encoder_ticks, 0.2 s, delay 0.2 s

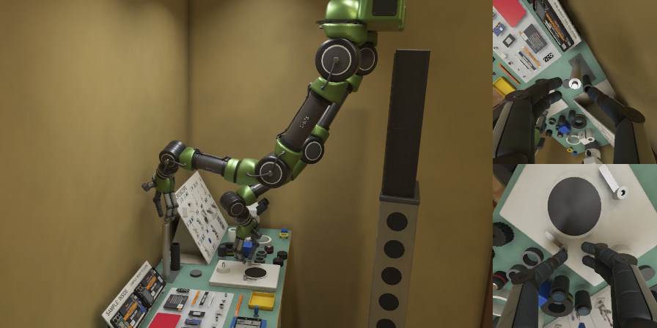R joints -42 24 40 -11 -102 -16, 402 41 840, 0 0 -100, 51 86 0, 20, tips 0 -19 145, 12 18 146, -12 18 146. L joints 1 21 78 20 -67 146, 651 203 1028, -4 2 -100, 87 -50 -5, 38, tips 0 28 146, 12 -27 147, -12 -27 147. Torso joints 832. Base. Camera -105 1579 1591, 31 -92 -23, -95 -32 3
1568,2324,2501,1919,885,1866,20,0,-19,145,12,18,146,-12,18,146,2063,2293,2931,2276,1283,3711,38,0,28,146,12,-27,147,-12,-27,147,832,0,0,2048

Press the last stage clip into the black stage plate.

1568,2393,2334,1922,980,1885,20,0,-19,145,12,18,146,-12,18,146,2063,2295,2927,2277,1284,3711,38,0,28,146,12,-27,147,-12,-27,147,832,0,0,2048
